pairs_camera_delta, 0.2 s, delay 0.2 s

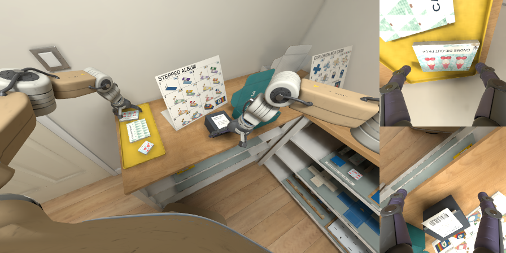R 167 62 575, -21 50 84, -95 -29 -7, 126, tips 0 -75 146, 0 74 147. L -366 -85 764, -9 28 96, -98 16 -14, 120, tips 0 69 146, 0 -68 147. Base. Head 12 50. Camera 573, 0 -64 -77

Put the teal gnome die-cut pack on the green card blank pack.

R: position x=+0 y=+0 z=+0 thumb thumb_x=+0 thumb_y=+0 thumb_z=+0 index index_x=+0 index_y=+0 index_z=+0 | L: position x=+7 y=+9 z=+13 rotation rx=+0.1 ry=+0.0 rz=+0.0 grip=+1 index index_x=+0 index_y=+0 index_z=+0 | base forward=+0 left=+0 turn_left=+0.0
